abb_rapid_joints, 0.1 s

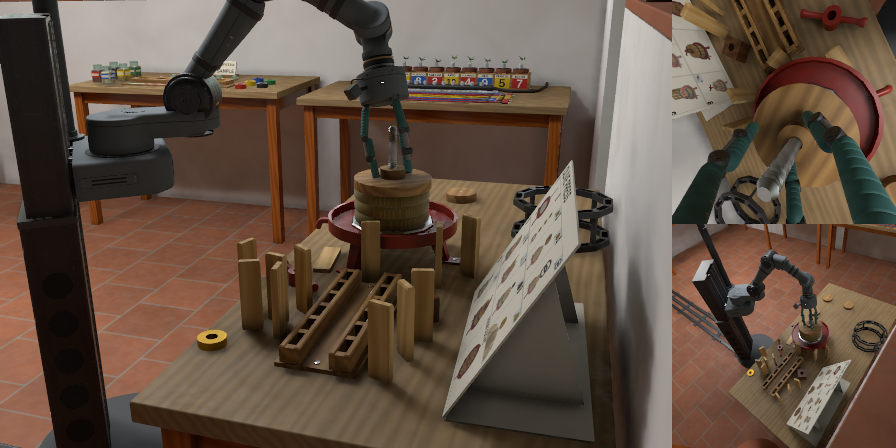R joints 7 17 28 94 -38 58 -93, 580 -269 197, 5 -34 -94, -92 35 -17, 74. Torso joints 694. Base. Camera 12 -1556 556, 30 90 -32, 95 -33 -2
MoveAbsJ [6.6,16.7,27.9,94.2,-38.0,57.8,-92.7], vmax, fine, tool0;
g_MoveTo 73.7;
Set_torso [693.7];
Set_base [0.0,0.0,0.0];

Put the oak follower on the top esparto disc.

MoveAbsJ [7.2,15.9,26.4,92.2,-38.2,61.7,-95.4], vmax, fine, tool0;
g_MoveTo 74.0;
Set_base [-0.1,0.1,0.0];
